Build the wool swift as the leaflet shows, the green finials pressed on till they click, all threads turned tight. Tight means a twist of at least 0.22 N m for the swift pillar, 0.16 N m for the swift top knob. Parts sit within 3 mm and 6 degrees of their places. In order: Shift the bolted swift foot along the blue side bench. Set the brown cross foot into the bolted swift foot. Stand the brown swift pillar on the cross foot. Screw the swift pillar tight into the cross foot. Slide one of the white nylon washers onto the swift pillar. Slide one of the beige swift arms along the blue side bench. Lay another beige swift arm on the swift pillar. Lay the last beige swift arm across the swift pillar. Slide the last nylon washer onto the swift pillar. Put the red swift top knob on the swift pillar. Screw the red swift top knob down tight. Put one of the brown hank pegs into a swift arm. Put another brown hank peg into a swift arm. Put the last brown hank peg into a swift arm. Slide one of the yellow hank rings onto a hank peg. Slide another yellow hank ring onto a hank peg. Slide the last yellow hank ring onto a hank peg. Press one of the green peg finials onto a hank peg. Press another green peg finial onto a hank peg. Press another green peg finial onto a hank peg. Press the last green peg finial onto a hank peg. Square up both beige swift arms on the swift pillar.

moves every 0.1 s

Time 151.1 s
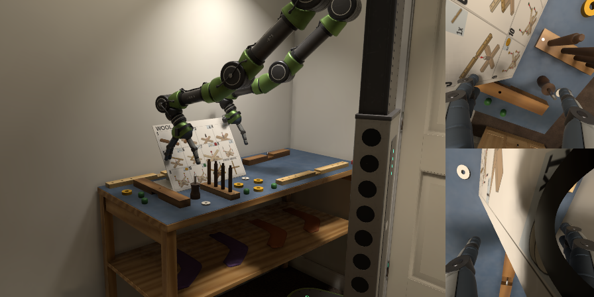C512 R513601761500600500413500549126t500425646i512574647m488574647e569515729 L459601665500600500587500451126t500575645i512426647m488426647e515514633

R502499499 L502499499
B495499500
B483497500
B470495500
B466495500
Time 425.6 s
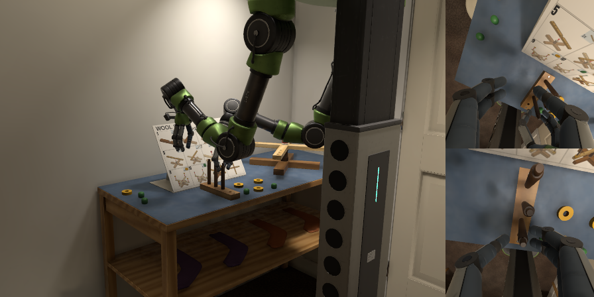C512 R500608656500600500557500582032t500475645i512524646m488524646e591572648 L462586655500600498543502590044t500531646i512470647m488470647e511571590

R501512500t500501500i500499500m500499500
R501506500t500504499i500497499m500497499
Rt500500501i500500501m500500501
Rt500504499i500497499m500497499
Rt500500501i500500501m500500501
Rt500499500
Rt500503502i500497501m500497501
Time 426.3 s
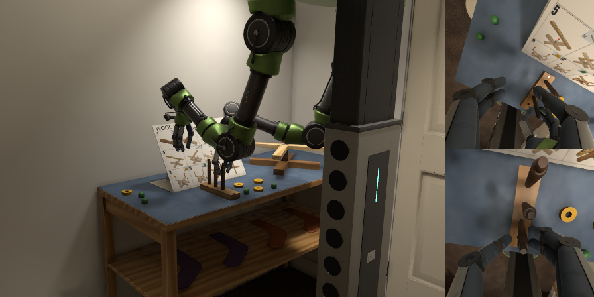C512 R500610656500600500557500582026t500479645i512522646m488521646e592572648 L462586655500600498543502590044t500531646i512470647m488470647e511571590

Ri500497501m500497501
Ri500497501m500497501
Rt500505500i500496500m500496500
Rt500506500i500496500m500495500
Rt500506500i500495500m500495500
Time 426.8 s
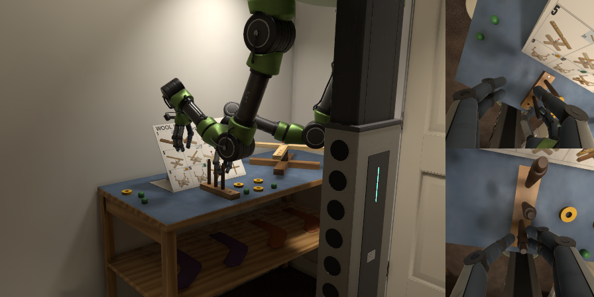C512 R500610656500600500557500582015t500484646i512517647m488517647e592572648 L462586655500600498543502590044t500531646i512470647m488470647e511571590

Rt500506499i500495499m500495499
Ri500495499
Rt500504499
Rt500506498i500495499m500497499
Rt500508497i500494498m500495499
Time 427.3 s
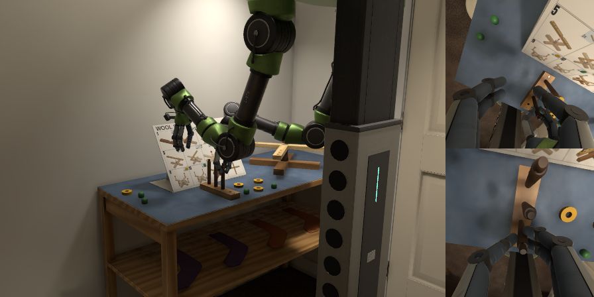C512 R500610656500600500557500582007t500489646i512514647m488513647e592572648 L462586655500600498543502590044t500531646i512470647m488470647e511571590

Rt500509497
Ri500493498
Rt500508497m500494499
Rt500508496m500494498
R501497499
R501488499
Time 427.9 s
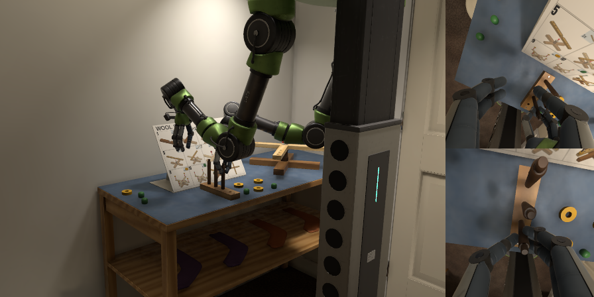C512 R500610656500600500557500582005t500491645i512513647m488512647e592572648 L462586655500600498543502590044t500531646i512470647m488470647e511571590

R502475500
R506463504500505501500
R511456511500511501500
R518456522501517502500
R523459534502521502500 L504500501
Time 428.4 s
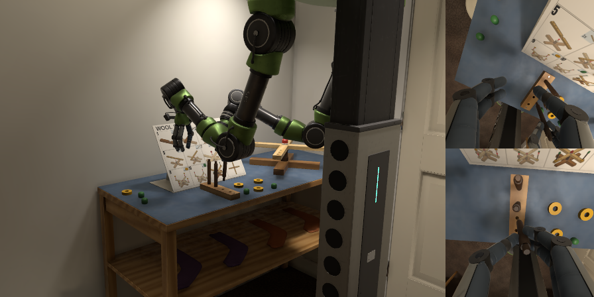C512 R502597658499600500564500577005t500491645i512513647m488513647e592572648 L462586655500600498543502590044t500531646i512470647m488470647e511571590

R526464547503523502500 L517502505501502500500
R527468556504523502500 L533505511501504500500
R526472562504523502500 L550508518501506500500
R525475565504522501500 L562511521501508500500
R524478567504521501500 L566515523501509500500
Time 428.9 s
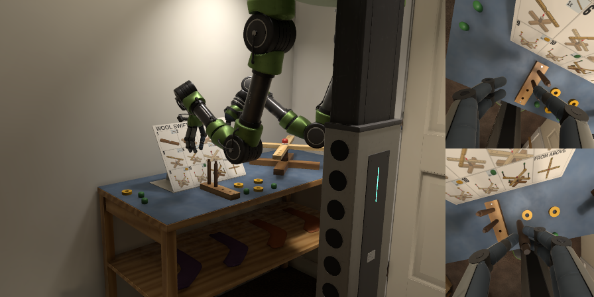C512 R513584682497600505586500551005t500491645i512513647m488513647e596572652 L477589660500600499549501587044t500531646i512470647m488470647e517572588

R523480568504521500500 L564519521501509500500
R523481568505520500500 L552523517501508500500
R522482569505520500500 L538523512501506500500
R520482569504519500500 L523518506
R519484570504519500500
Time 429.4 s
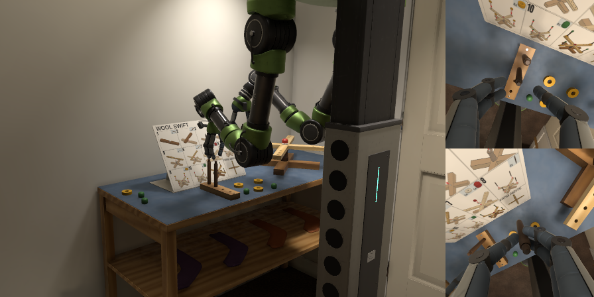C512 R521577709499599511596498526005t500491645i512513647m488513647e594571660 L493597666500600500556500583044t500531646i512470647m488470647e525575584

R516484570504519500500
R514486571504518501500 L502501500500501500500
R511487572504518501500
R507488572503517502500
R501490573501517503500
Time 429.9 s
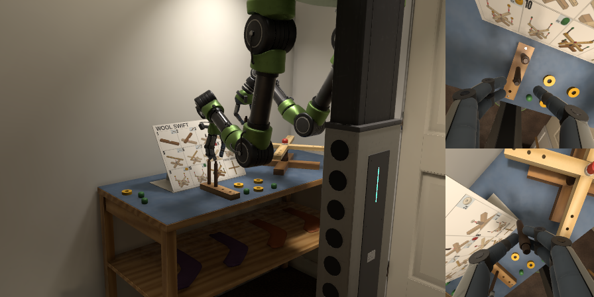C512 R526572737501599515600499502005t500491645i512513647m488513647e590566673 L494597666500600500557500582044t500531646i512470647m488470647e526575584

R497491573499517503500
R494492574497517502500
R494492574496517502500
R494493574495518502500
R495495573495518502500
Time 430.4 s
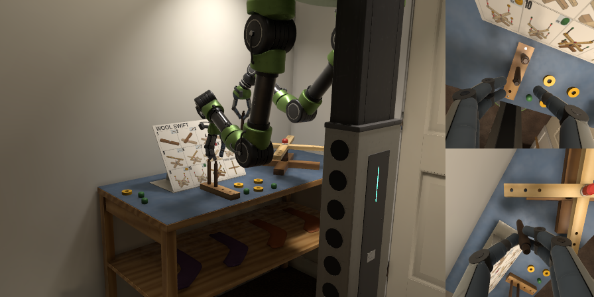C512 R524570766501600509598501479005t500491645i512513647m488513647e585554691 L494597666500600500557500582044t500531646i512470647m488470647e526575584

R496501571494519502500
R497508566494519502500
R498517553494517501500
R499522537496514501500
R500519520498509501500
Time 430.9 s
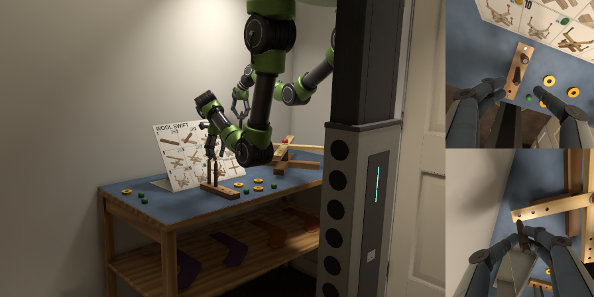C512 R524575788501600500590499457005t500491645i512513647m488513647e581538706 L494597666500600500557500582044t500531646i512470647m488470647e526575584

hold
hold
R500500499500501500500
hold
hold
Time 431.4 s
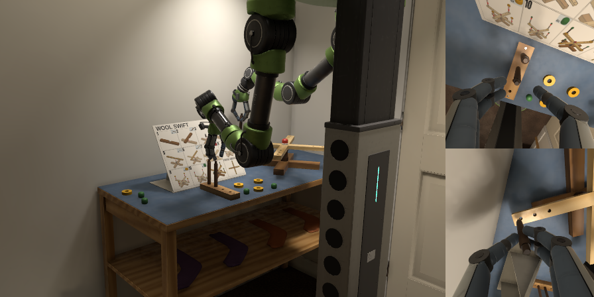C512 R524577790500600500589500455005t500491645i512513647m488513647e581536707 L494597666500600500557500582044t500531646i512470647m488470647e526575584

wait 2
R500499498
R499499498 L500499498
R499498498 L499499498
R499498498
hold
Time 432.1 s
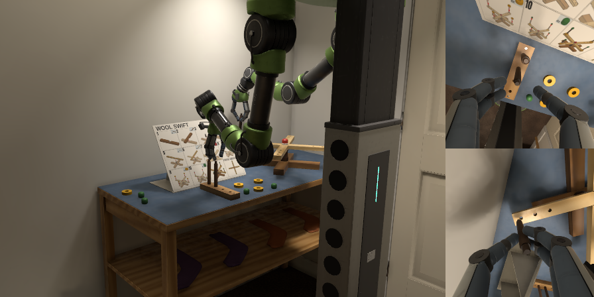C512 R523577790500600500589500455005t500491645i512513647m488513647e581536707 L494597666500600500557500582044t500531646i512470647m488470647e526575584

hold
hold
L501510499t500495500i500505500m500505500
L501521499
L501530498500500499500t500495500i500505500m500505500
L500532498t500498500i500501500m500501500
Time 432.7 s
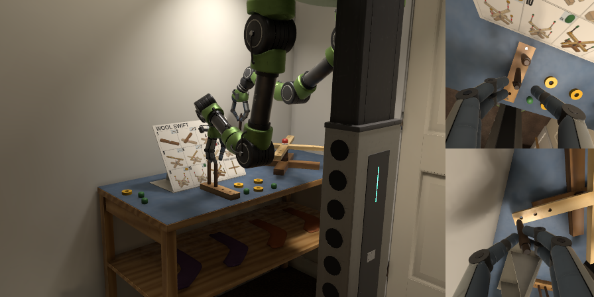C512 R523577790500600500589500455005t500491645i512513647m488513647e581536707 L494602666500600500557500582035t500527645i512475647m488474647e527575582

L500527498t500496499i500503499m500503499
L500521499t500497500i500503500m500503500
L500512499t500497499i500503499m500503499
Lt500494498i500505499m500505499
Lt500499500i500501500m500501500
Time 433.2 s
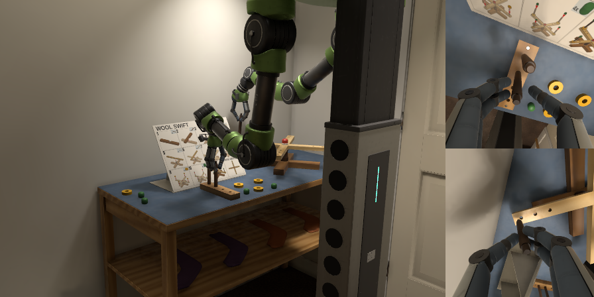C512 R523577790500600500589500455005t500491645i512513647m488513647e581536707 L494610666501600500557500582026t500522644i512479646m488478646e528575580

Lt500497500i500502500m500502500
Lt500503502i500498501m500499501
Lt500502501
Lt500497502i500503501m500503501
Lt500497502i500503501m500503501
Lt500497501m500503501
Lt500494500i500504500m500504500
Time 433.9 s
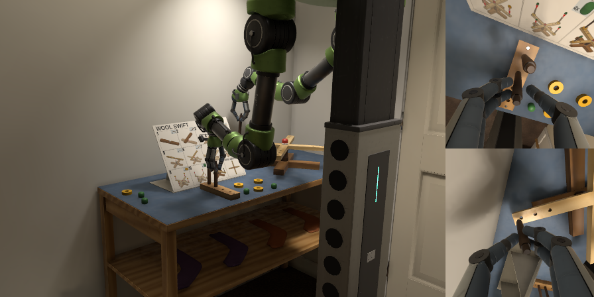C512 R523577790500600500589500455005t500491645i512513647m488513647e581536707 L494610666501600500557500582021t500519647i512481647m488481647e528575580

Lt500493499i500504500m500505500
Lt500493499i500505500m500505500
Lt500494499i500505500m500505500
Li500504499m500504499
Lt500496499i500505499
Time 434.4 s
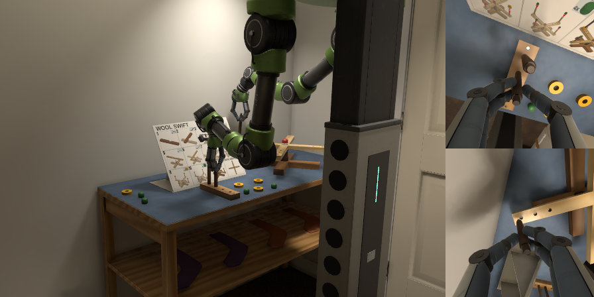C512 R523577790500600500589500455005t500491645i512513647m488513647e581536707 L494610666501600500557500582008t500511646i512486648m488487647e528575580

Lt500494498i500507498m500503498
Lt500492497i500507497m500504498
Lt500491497i500507497m500505498
Lt500491496i500507497
Lm500506498
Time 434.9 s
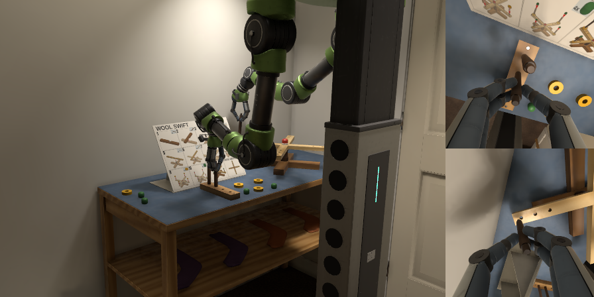C512 R523577790500600500589500455005t500491645i512513647m488513647e581536707 L494610666501600500557500582005t500509646i512487647m488488647e528575580

hold
L500498499
L500490499
L500481499
L501475499
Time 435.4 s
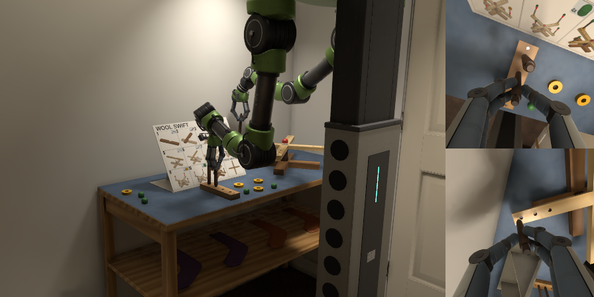C512 R523577790500600500589500455005t500491645i512513647m488513647e581536707 L494608666500600500557500582005t500509645i512487647m488488647e528575581

L501474499
L501480499
hold
hold
L500498499
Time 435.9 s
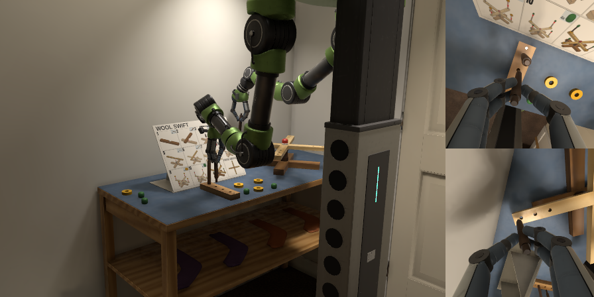C512 R523577790500600500589500455005t500491645i512513647m488513647e581536707 L494601666500600500557500582005t500509645i512487647m488488647e527575582

hold
hold
hold
R500504499499500498500
R500508500497500495500
R499511500496500494500
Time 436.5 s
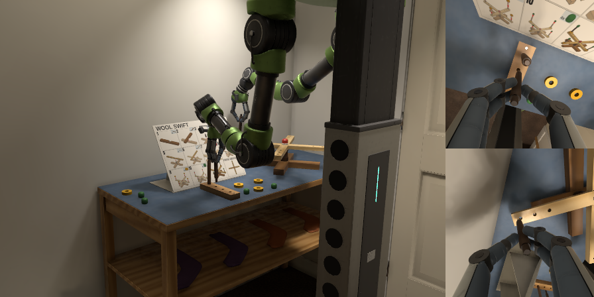C512 R523578790502600499589498455005t500491645i512513647m488513647e580535708 L494601666501600500557500582005t500509645i512487647m488488647e526575582

R499511500496500494500
R500510500
R501508499
R501506499
R501505498
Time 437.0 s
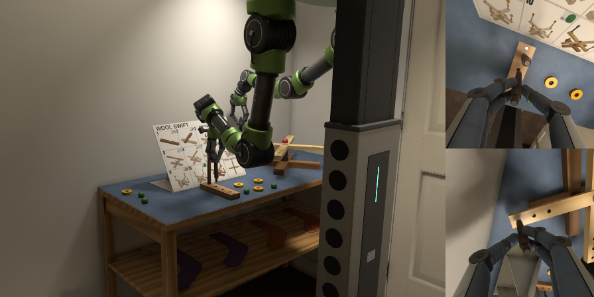C512 R523582790507600495589491455005t500491645i512513647m488513647e578531710 L494601666501600500557500582005t500509645i512487647m488488647e526575582

R501504498
R501504498
R500506499
R500509499
R500511499
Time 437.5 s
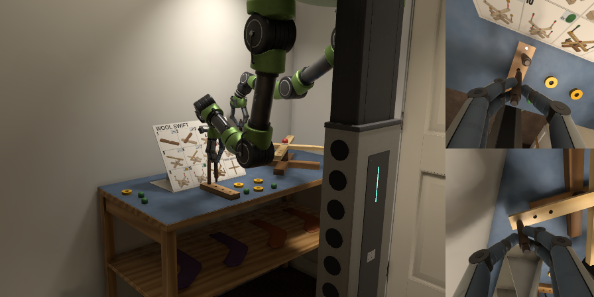C512 R523585790507600495589491455005t500491645i512513647m488513647e578531710 L494601666501600500557500582005t500509645i512487647m488488647e526575582

R501512498
hold
R501505498
hold
hold
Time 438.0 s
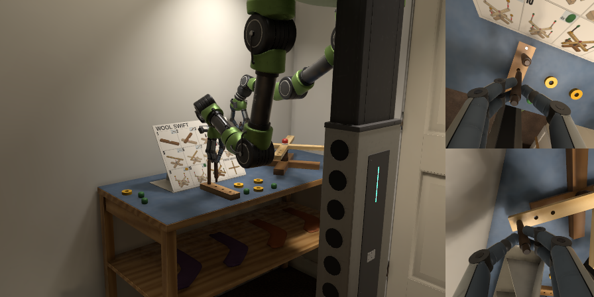C512 R523588790507600495589491455005t500491645i512513647m488513647e579531710 L494601666501600500557500582005t500509645i512487647m488488647e526575582

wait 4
R501498499
hold
hold
Rt500499500i500497499m500497499 L514493507500503500500
Rt500499500i500499500m500499500 L528486517500507500500
Rt500499500i500502500m500502500 L542479527501511500500
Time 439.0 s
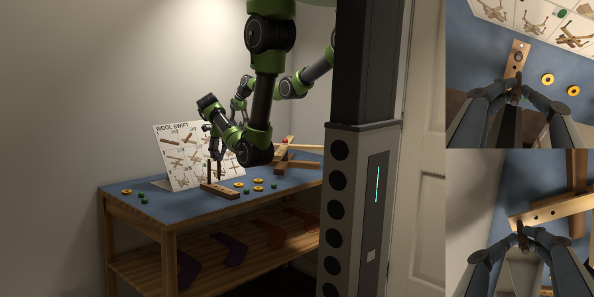C512 R523588790507600495589491455007t500489646i512513648m488513647e579531710 L498599669500600500560500580005t500509645i512487647m488488647e526575583

R501497499t500499500i500503500m500503500 L550475533501513500500
R501484499t500497500i500505500m500505500 L554473536500514500500
R500468499t500491500i500508500m500508500 L556473538500514500500
R501453499500499500500t500483500i500515499m500515499 L557472539500515499500
R506446497500498500500t500483500 L557472539500515499500
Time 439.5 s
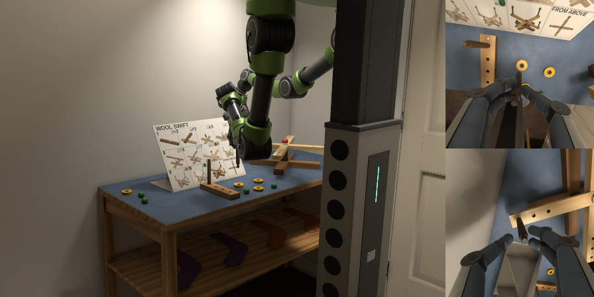C512 R523581790507600495589491455024t500481646i512522647m488521647e578530710 L517590682500600500573500568005t500509645i512487647m488488647e527572595

R523454493500495501500i500508499 L557472538501515499500
R541467488500492502500 L557473538501515499500
R556487484500490502500 L557473539501515500500
R564501481500490501500 L557473539500515500500
R566512480500490500500 L557474540500515500500
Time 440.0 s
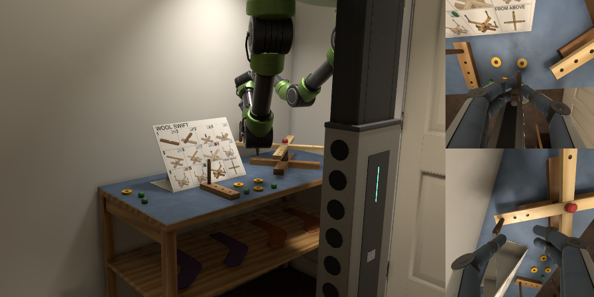C512 R538570787505600496593494464044t500469646i512530646m488530646e587539708 L539580697500600500585500552005t500509645i512487647m488488647e531566612

R566518479500491500500 L557477539501516500500
R565522479500491500500 L556482539501517499500
R565524479500492500500 L554489536501518499500
R564524479500492501500 L545500530501517500500
R564524479500492501500 L534509521500514500500
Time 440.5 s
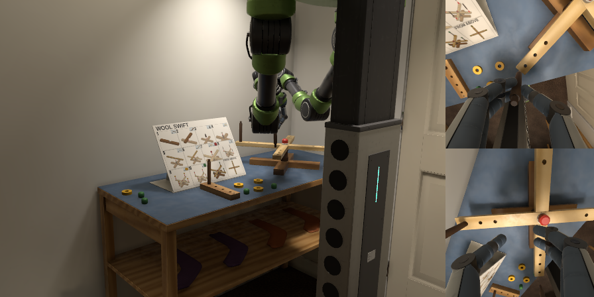C512 R565579778505600498597495476044t500469646i512530646m488530646e601554699 L562574713500600500595500530005t500509645i512487647m488488647e539555628

R562524479500492501500 L520510512500509500500
R560523480501493500500
R552520482501494500500 L503502501
R542516485500495500500 L500500499501501499500
R527509490
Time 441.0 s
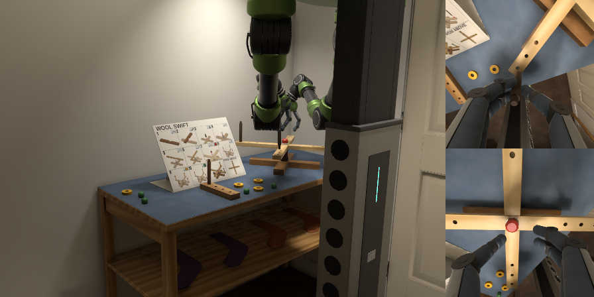C512 R586587771504600499599496484044t500469646i512530646m488530646e612562690 L566577715500600500597500524005t500509645i512487647m488488647e541553631

hold
hold
hold
hold
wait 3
L500504500500500502500
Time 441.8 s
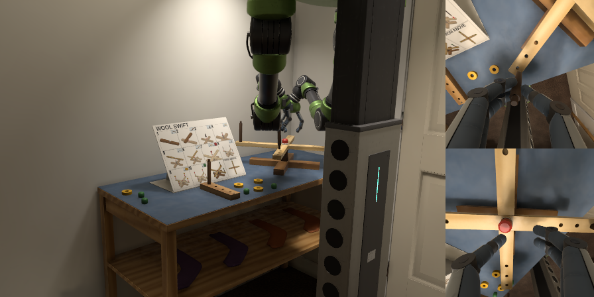C512 R588588771504600498599496485044t500469646i512530646m488530646e613563689 L566577715501600500597500524005t500509645i512487647m488488647e541553631

L499509502499500504500
L499512502499500505500
L499512502499500504500
L499510500499500503500
L500509500
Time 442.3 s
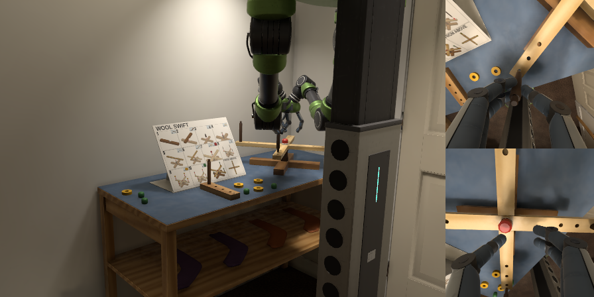C512 R588588771504600498599496485044t500469646i512530646m488530646e613563689 L565581716496600498597505524005t500509645i512487647m488488647e542552631

L500506499
L500505499
L500504498
L500504498
L500507498
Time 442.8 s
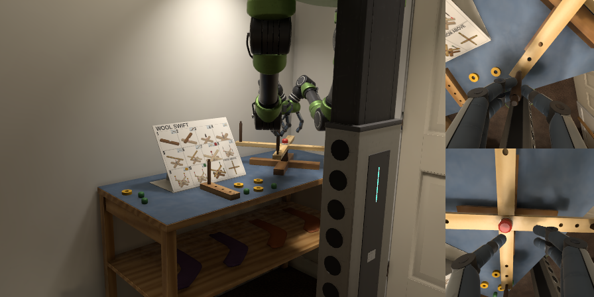C512 R588588771504600498599496485044t500469646i512530646m488530646e613563689 L565583717495600498597505524005t500509645i512487647m488488647e542552631

L499509498
L499512498
L499511499
L500508499
hold
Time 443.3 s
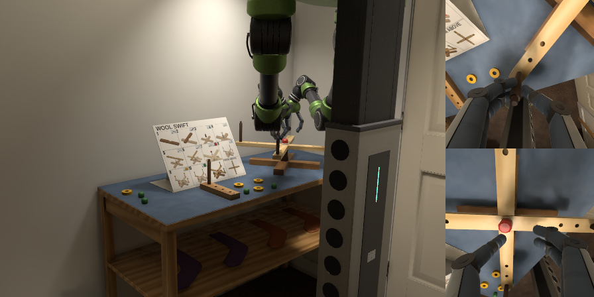C512 R588588771504600498599496485044t500469646i512530646m488530646e613563689 L565587717495600498597505524005t500509645i512487647m488488647e542553630

hold
L500500498
L500500498
hold
hold
hold
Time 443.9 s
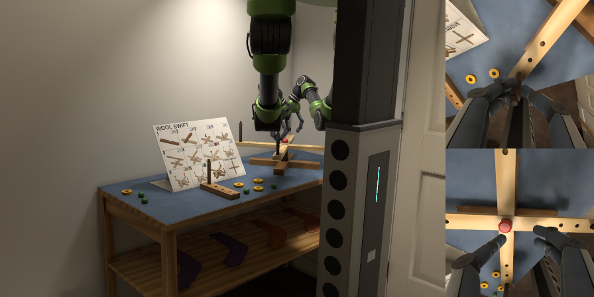C512 R588588771504600498599496485044t500469646i512530646m488530646e613563689 L565588717495600498597505524005t500509645i512487647m488488647e542553630

Lt500501500m500501500
L500499498500499500500t500501500i500503499
L500498499500498500500t500499500i500499500m500499500
L500499499500499500500t500500499i500498500m500498500
L500497499501501500500t500501499i500496500m500497500
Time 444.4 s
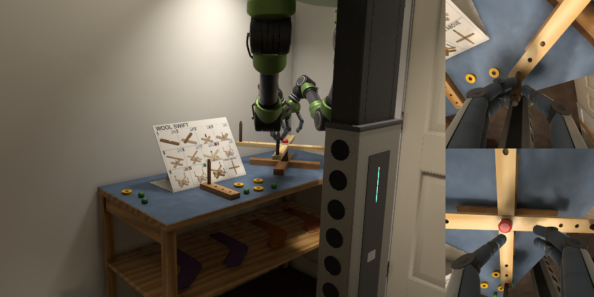C512 R588588771504600498599496485044t500469646i512530646m488530646e613563689 L565588717495600498597505525007t500511646i512486647m488487647e542553630

L500483498t500503500i500496500m500496500
L500465499500501500500t500510500i500491500m500491500
L498449499499497500500t500518500i500484499m500483499
R498499497 L493441499499493501500t500524500i500478500m500478500
R487499487501499500500 L482445498498486502500t500524500i500478500m500478500
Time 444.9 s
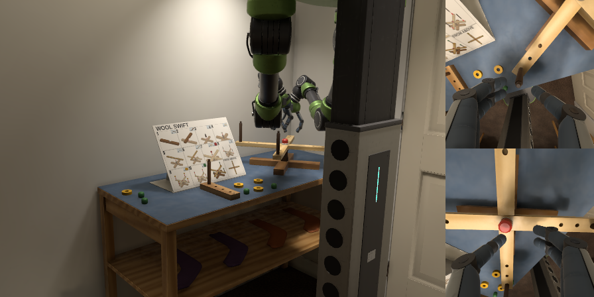C512 R588588770504600498599496485044t500469646i512530646m488530646e613563689 L564573717495600498596506528048t500532646i512467647m488467647e542551633

R474499474501498500500 L469451498497481503500i500486500m500486500
R460499461500496500500 L456462496496477503500
R451498453500496500500 L445469496495475503500
R446498448499495500500 L437477495495474503500
R445498446500495501500 L432482495495473503500
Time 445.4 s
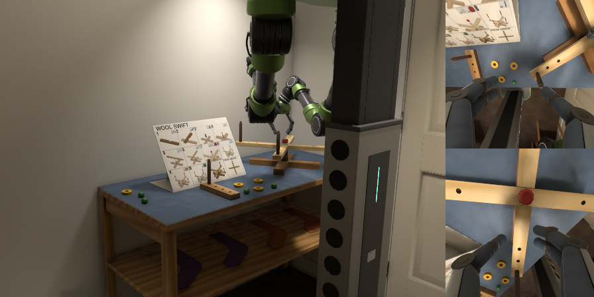C512 R572588756505600499599495490044t500469646i512530646m488530646e609567680 L546560716493599490583512555070t500544645i512457647m488457647e536547637

R445498446500495501500 L428487495496473504500
R445498446500495501500 L425490494496474504500
R445498445499495501500 L423492493496474504500
R445498445499495501500 L422493493496474504500
R445498445499496501500 L422494492496474504500
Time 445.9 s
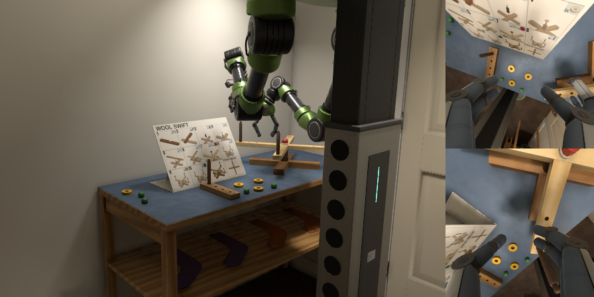C512 R550587736504600499600496497044t500469646i512530646m488530646e604570669 L517556715493598482557519580070t500544645i512457647m488457647e524545639

R445498445500496501500 L422495492497475504500
R446498445500495501500 L422496490497475504500
R446498445500495501500 L422497489497476503500
R446498445500495501500 L422498488497476503500
R445498445500495502500 L422499487497476503500
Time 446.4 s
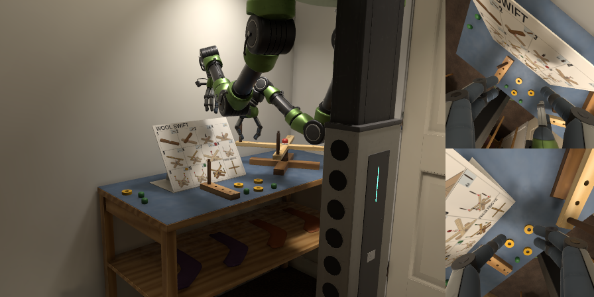C512 R530587717503600499600497502044t500469646i512530646m488530646e598571662 L489555712496597476531524592070t500544645i512457647m488457647e511540639

R446499445500495502500 L422500485498476504500
R446499445500495502500 L423501483499476504500
R446500445499495501500 L424504480499476504500
R446500445500495501500 L425506477499476503500
R446502445500495501500 L427510474499477503500
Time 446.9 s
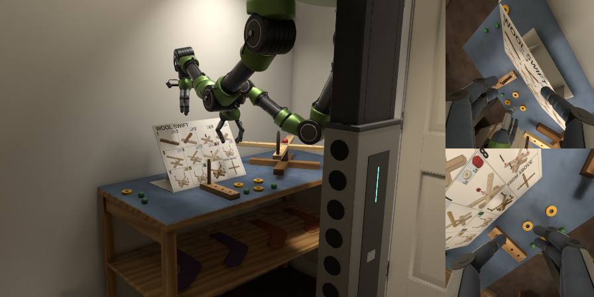C512 R506587695502600500600498510044t500469646i512530646m488530646e591570658 L456557706502596473495527596070t500544645i512457647m488457647e497536637

R448505445500495502500 L429514470500477503500
R449511447500495502500 L433519466500478503500
R453517450500495502500 L437525461500479503500
R463523460 L444531457501482503500
R474526471500497501500 L450538455502484502500
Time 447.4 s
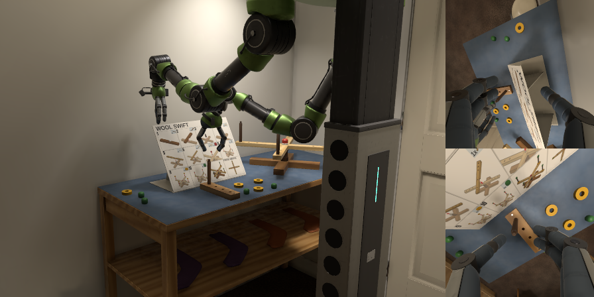C512 R487593676501600500599499516044t500469646i512530646m488530646e582568653 L430566692506596474468527591070t500544645i512457647m488457647e486535629

R485520483 L456543454503486502500
R494511491500498501500 L460548455504488502500
L464552456506489502500
R501501499 L467556458507489503500
L470559460507489503500
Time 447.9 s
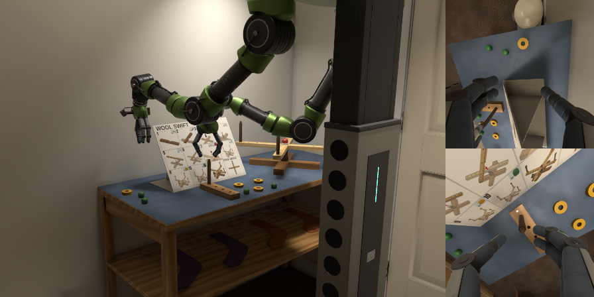C512 R485597673500600500598500518044t500469646i512530646m488530646e581567652 L415586676508598482453520586070t500544645i512457647m488457647e482544616

L472562463507490504500
L475564465507491504500
L477566468508491505500
L481568471508491506500
L484568474509491506500
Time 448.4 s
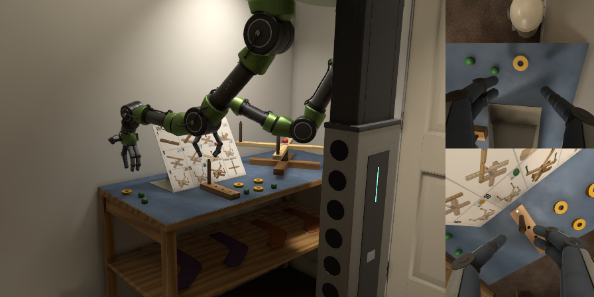C512 R484597673500600500598500518044t500469646i512530646m488530646e581567652 L405609665506599491442510581070t500544645i512457647m488457647e483552605

L488561479508492506500
L492550485507494505500
L497533491504496504500
hold
hold
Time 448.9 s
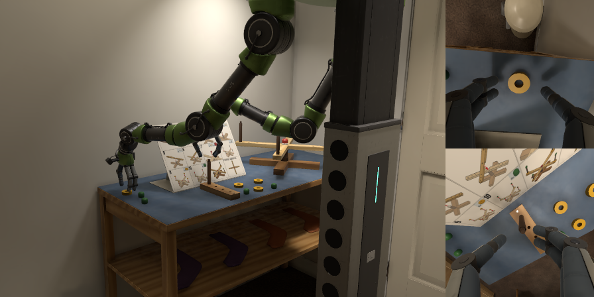C512 R484597673500600500598500518044t500469646i512530646m488530646e581567652 L401628659500600500436500577070t500544645i512457647m488457647e485555600

hold
hold
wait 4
R502499501 L502498501
hold
hold
